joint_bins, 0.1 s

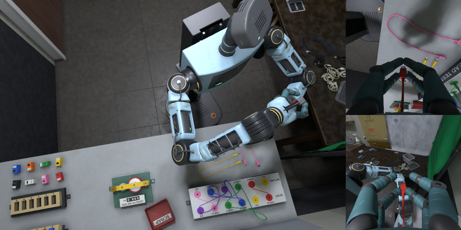R joints 88 27 -36 106 111 -76 87, 366 36 559, 0 91 -42, 100 0 0, 23, tips 19 -20 131, 19 20 131, -19 11 131, -19 -12 131. L joints 59 28 -74 114 -112 87 80, 376 -7 109, 0 -26 -97, 100 0 0, 0, tips 19 6 131, 19 -6 131, -19 -15 131, -19 14 131. Torso joints 729. Base. Camera 344 -422 1209, -21 13 -97, 50 87 0

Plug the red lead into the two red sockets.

128 128 128 128 128 128 128 54 128 128 128 128 128 128 128 128 128 128 128 128 128 128 128 128 128 128 128 37 128 135 129 128 122 129 128 134 125 128 122 125 128 128 128 128
